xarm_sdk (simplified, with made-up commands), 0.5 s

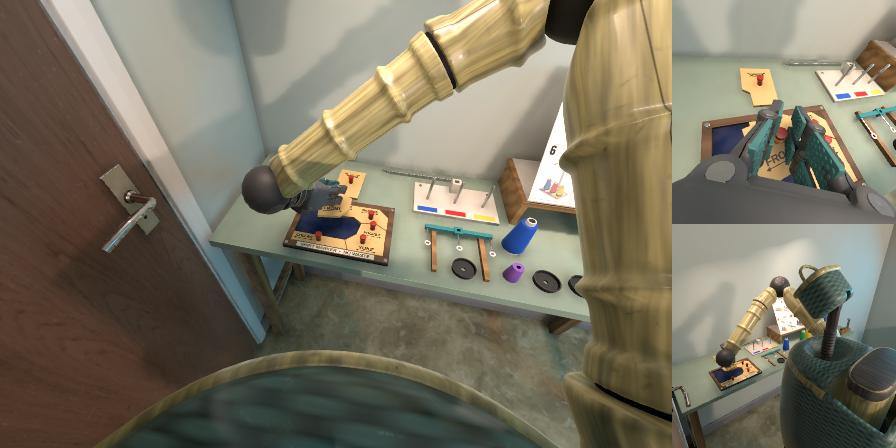R 635 90 911, 70 -43 -58, -53 -85 -1, 14. Camera 128 11 1361, 66 10 -74, 15 -99 0
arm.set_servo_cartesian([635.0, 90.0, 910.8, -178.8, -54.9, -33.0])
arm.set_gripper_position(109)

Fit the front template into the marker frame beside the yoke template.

arm.set_servo_cartesian([614.2, 63.6, 864.1, -179.6, -55.0, -42.0])
arm.set_gripper_position(60)
